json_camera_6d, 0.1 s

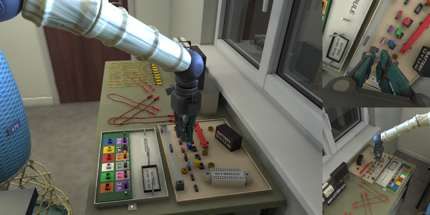R 75 81 845, 0 86 52, 93 -20 32, 12. Base. Camera 620, 0 -86 -51
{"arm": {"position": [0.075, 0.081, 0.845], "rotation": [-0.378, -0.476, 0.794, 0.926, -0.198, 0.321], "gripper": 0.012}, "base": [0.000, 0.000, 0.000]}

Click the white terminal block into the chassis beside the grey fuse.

{"arm": {"position": [0.026, 0.082, 0.833], "rotation": [-0.329, -0.490, 0.808, 0.944, -0.167, 0.283], "gripper": 0.000}, "base": [0.000, 0.000, 0.000]}
